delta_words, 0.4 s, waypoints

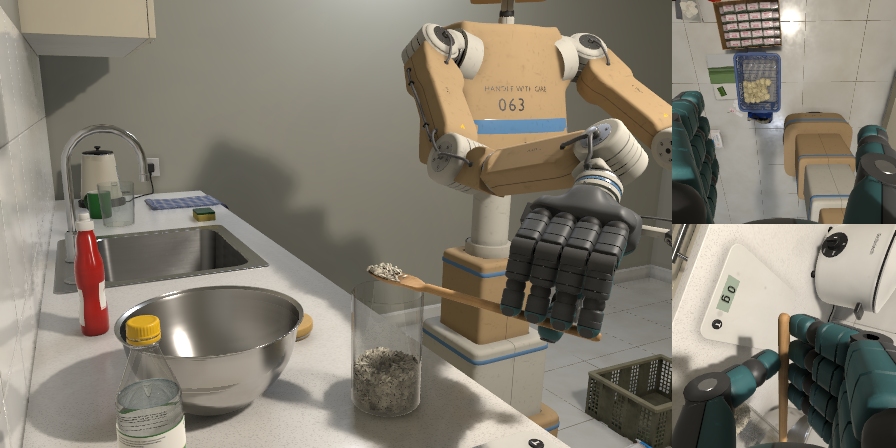R 251 244 603, -48 64 -60, -33 -77 -55, 6, tips 0 -17 180, 43 15 183, 14 15 183, -14 15 183, -43 15 183. L 912 324 988, 0 100 0, -90 0 -43, 156, tips 0 97 180, 43 -93 183, 14 -93 183, -14 -93 183, -43 -93 183. Camera 425, 0 22 98, 100 0 0

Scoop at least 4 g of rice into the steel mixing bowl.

R left 6 near 1 tipaway 0 close 6t500517493i500490496m500490496r500490496l500490496 L right 0 tipaway 0
